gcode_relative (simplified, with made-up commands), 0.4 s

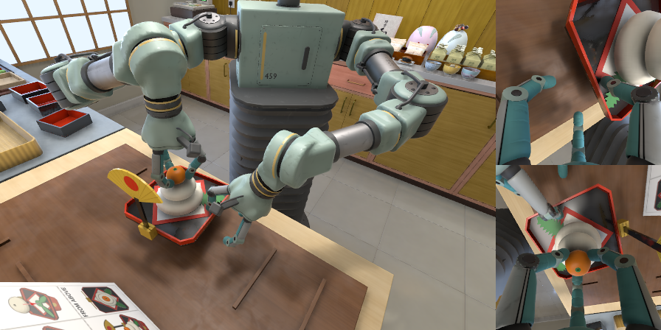R 418 -284 163, 0 0 -100, 11 -99 0, 33, tips 0 -23 145, 19 13 145, -24 12 145. L 464 -177 70, -21 -43 -88, -39 -79 47, 78, tips 0 47 146, 41 -23 147, -41 -24 147. Base. Camera 816 -183 515, -77 10 -63, 8 100 5

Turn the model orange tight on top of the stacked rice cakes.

T1 G91 G1 X-0.1 Y0.1 Z-0.3 A0.0 B0.0 C0.0 S18.0
T2 G91 G1 X7.2 Y-4.8 Z0.8 A0.0 B0.0 C0.0 S79.0
